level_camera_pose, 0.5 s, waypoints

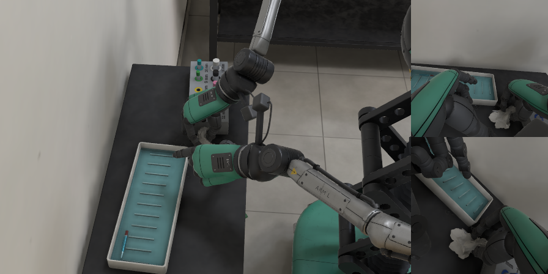R -10 936 812, -1 100 -1, -100 -1 -8, 4, tips 9 31 125, 25 50 125, 6 51 127, -10 43 56, -22 42 51. L 2 866 724, -11 71 69, 99 0 16, 72, tips 15 12 123, 15 -106 124, 7 -43 74, -10 -40 66, -22 -39 59. Base. Camera 960, 0 75 66, 100 0 0
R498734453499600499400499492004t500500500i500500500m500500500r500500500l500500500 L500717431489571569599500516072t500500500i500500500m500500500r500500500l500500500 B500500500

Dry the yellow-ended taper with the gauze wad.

R502734452499600499400499492000t509533487i495487494m498482490l501500501 L500717431489571569599500517072t501500500l501500499
